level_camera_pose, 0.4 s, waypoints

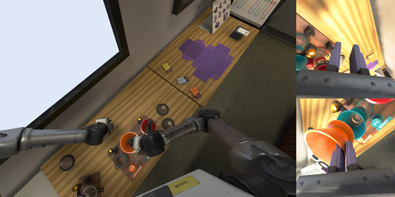R -49 632 1, -40 92 2, 91 40 -6, 7. L -237 684 107, -3 91 41, -7 -41 91, 21. Base. Head -20 69. Camera 962, 0 93 36, 100 0 0
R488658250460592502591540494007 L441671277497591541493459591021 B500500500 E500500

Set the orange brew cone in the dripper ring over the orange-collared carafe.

R469659231460591492590540517005 E501500
